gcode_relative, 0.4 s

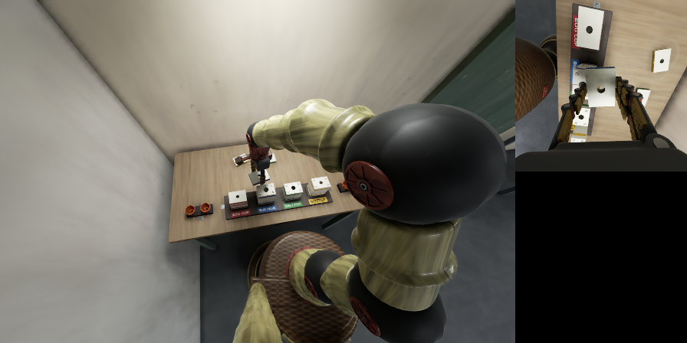R 411 206 1031, 1 0 -100, 91 41 1, 57. Camera 41 197 1723, 49 2 -87, 5 -100 0

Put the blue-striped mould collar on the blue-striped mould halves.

G91 G1 X-33.9 Y-29.1 Z-14.2 A-0.2 B0.0 C-9.4 S49.5
